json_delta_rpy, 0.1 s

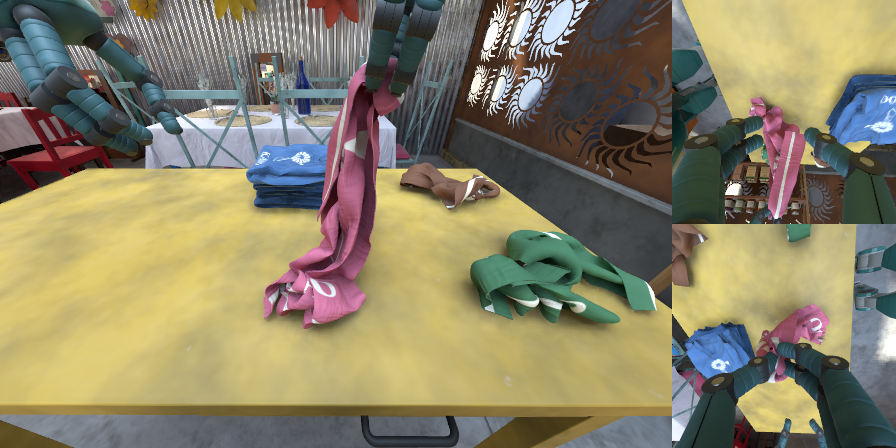R 435 -47 1053, 15 15 -98, -98 18 -13, 0, tips 0 -12 144, 12 1 145, -12 1 146. L 459 204 1005, -1 -46 -89, 100 -1 0, 45, tips 0 31 146, 12 -30 147, -12 -30 146. Base. Head 0 35. Camera 196 0 1059, 82 0 -57, 0 -100 0

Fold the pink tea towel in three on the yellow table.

{"right": {"position": {"x": 2.0, "y": 1.0, "z": 16.9}, "rotation": {"roll": 0.6, "pitch": -1.4, "yaw": 1.9}}, "left": {"position": {"x": -0.5, "y": -0.9, "z": 2.2}, "rotation": {"roll": -1.8, "pitch": 0.0, "yaw": 0.0}}}
